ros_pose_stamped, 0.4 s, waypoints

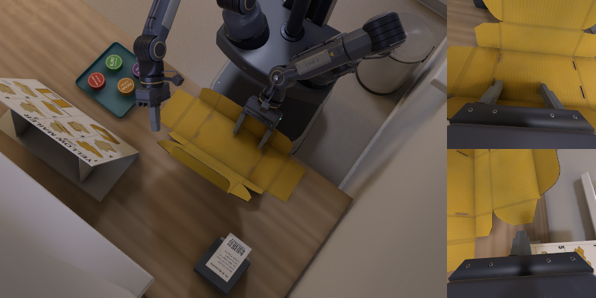R 623 -136 144, 62 46 -63, 73 -6 68, 0. L 459 92 18, 72 -1 -69, -2 -100 0, 80. Base. Camera 1006 247 1513, -30 -13 -95, -53 85 5
right_pose: {position: {x: 0.6235, y: -0.1356, z: 0.1441}, orientation: {x: 0.596, y: 0.679, z: 0.418, w: 0.092}}
right_gripper: {position: 0.0000}
left_pose: {position: {x: 0.4591, y: 0.0917, z: 0.0181}, orientation: {x: 0.919, y: -0.008, z: 0.393, w: 0.004}}
left_gripper: {position: 0.0802}
base: {forward: 0.0000, left: 0.0000, turn_left: 0.000}

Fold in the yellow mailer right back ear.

right_pose: {position: {x: 0.6158, y: -0.1590, z: 0.0882}, orientation: {x: 0.709, y: 0.648, z: 0.277, w: 0.033}}
right_gripper: {position: 0.0003}
left_pose: {position: {x: 0.4581, y: 0.0928, z: 0.0078}, orientation: {x: 0.924, y: -0.008, z: 0.382, w: 0.004}}
base: {forward: 0.0001, left: -0.0001, turn_left: 0.000}
